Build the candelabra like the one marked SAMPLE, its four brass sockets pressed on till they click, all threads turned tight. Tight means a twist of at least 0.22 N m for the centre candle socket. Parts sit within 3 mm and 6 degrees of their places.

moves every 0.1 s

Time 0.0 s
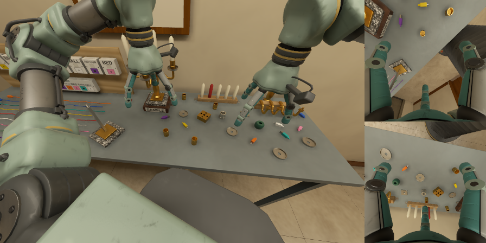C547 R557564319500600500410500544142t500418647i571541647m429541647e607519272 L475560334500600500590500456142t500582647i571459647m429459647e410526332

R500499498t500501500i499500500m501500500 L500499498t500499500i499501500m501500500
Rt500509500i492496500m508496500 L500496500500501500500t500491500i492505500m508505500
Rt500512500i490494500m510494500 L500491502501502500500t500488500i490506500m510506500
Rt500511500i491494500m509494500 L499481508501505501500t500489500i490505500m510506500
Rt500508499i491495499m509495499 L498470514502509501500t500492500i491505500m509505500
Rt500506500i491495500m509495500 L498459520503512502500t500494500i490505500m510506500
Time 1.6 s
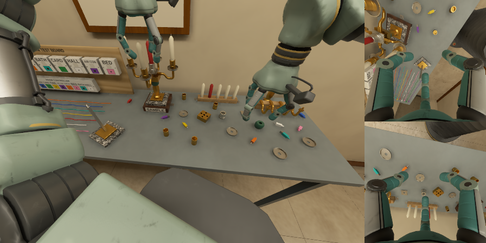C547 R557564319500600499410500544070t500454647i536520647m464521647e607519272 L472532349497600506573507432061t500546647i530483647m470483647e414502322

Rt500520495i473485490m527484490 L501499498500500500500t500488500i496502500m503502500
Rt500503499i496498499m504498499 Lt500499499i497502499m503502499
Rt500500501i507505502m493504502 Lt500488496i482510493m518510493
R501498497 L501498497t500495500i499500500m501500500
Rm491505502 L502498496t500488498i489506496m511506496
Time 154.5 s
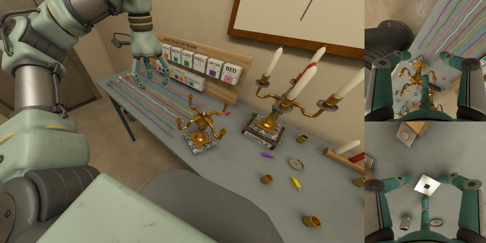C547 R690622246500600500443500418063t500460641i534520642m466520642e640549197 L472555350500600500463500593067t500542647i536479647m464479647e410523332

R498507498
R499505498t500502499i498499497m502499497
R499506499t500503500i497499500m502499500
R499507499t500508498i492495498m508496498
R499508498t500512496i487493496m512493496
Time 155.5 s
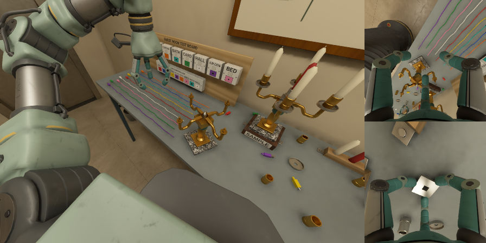C547 R691624246500600500443500418044t500472637i528514637m473514637e641550198 L473555350500600500463500593067t500542647i536479647m464479647e411523332

R500509498m509497498
hold
Rt500502500
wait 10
R501506498
hold
R501505499
R500504499
hold
R500503498
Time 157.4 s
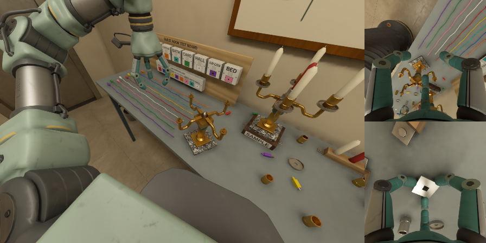C547 R690624246500600500443500418044t500472637i528514636m473514636e641550198 L473555350500600500463500593067t500542647i536479647m464479647e411523332

hold
R500502498
hold
R500501499
R500500499
R500499499
R500498499
R500496499
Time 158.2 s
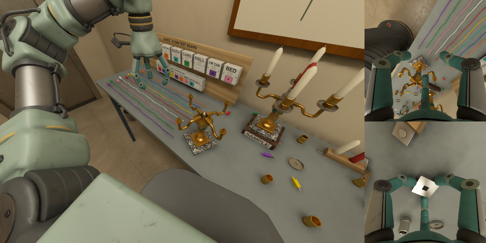C547 R690623246500600500443500418044t500472637i527514637m472514637e641549197 L473555350500600500463500593067t500542647i536479647m464479647e410523332

R500492498
R499488498i491497497m510497497
R498486499
R498487500
R498490500
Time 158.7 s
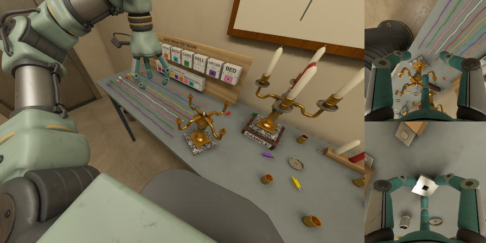C547 R690620245500600500443500418044t500472637i528513638m473513638e640548196 L472555350500600500463500593067t500542647i536479647m464479647e410523332

hold
hold
hold
hold
R498493499
R498487499
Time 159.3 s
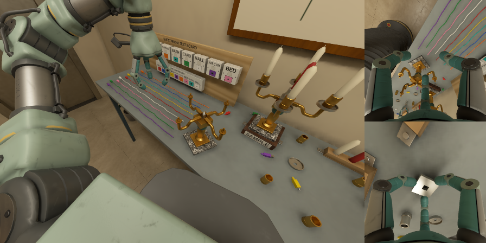C547 R690619245500600500443500418044t500472637i528513638m473513638e640548196 L472555350500600500463500593067t500542647i536479647m464479647e410523332

R498477499
R499468499
R499462499
R498460499
R498466500
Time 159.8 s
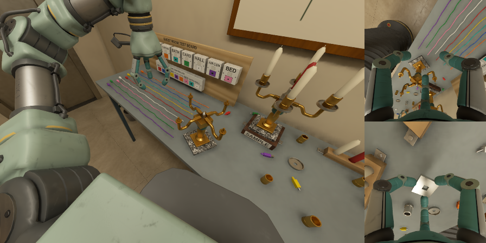C547 R690608245500600500443500418044t500472637i528513638m473513638e640545195 L472555350500600500463500593067t500542647i536479647m464479647e410523332

R498473500
hold
R499491499
hold
hold
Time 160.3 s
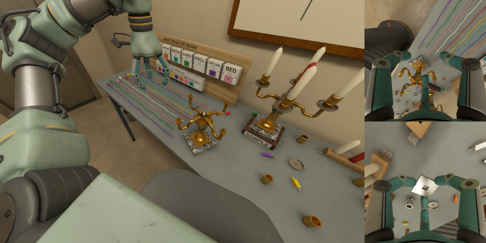C547 R690602245500600500443500418044t500472637i528513638m473513638e640543195 L472555350500600500463500593067t500542647i536479647m464479647e410523332

hold
hold
R493492503500499500500
R488486507500498500500e499491502
R477475515500496500500
R468465522500494499500
